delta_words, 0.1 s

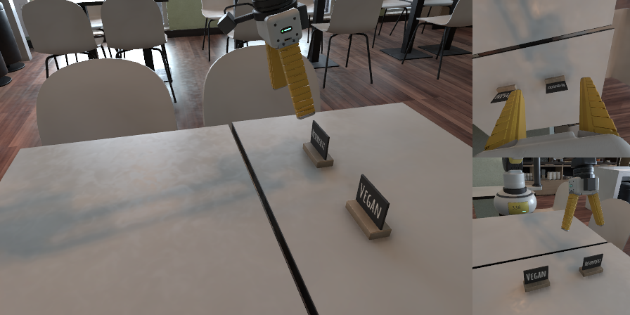R 98 258 583, 24 97 5, -21 0 98, 111. Camera 1149, -1 55 84, 100 2 0

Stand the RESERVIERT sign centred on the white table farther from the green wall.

R right 33 down 24 away 14 tipaway 1 tipright 3
